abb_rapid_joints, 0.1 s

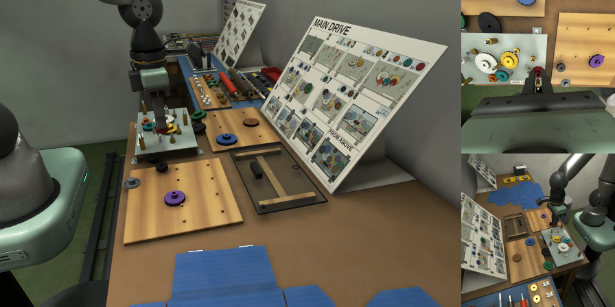R joints 36 -5 45 135 5 48 -1, 346 57 96, 1 0 -100, 10 -99 0, 12. Torso joints 396. Base. Camera 363 -534 362, 19 83 -53, 97 -24 -2
MoveAbsJ [36.1,-5.2,44.7,135.0,4.7,48.2,-0.5], vmax, fine, tool0;
g_MoveTo 12.0;
Set_torso [396.2];
Set_base [0.0,0.0,0.0];

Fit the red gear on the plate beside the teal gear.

MoveAbsJ [35.8,-5.9,52.6,135.0,6.5,48.5,5.5], vmax, fine, tool0;
g_MoveTo 9.5;
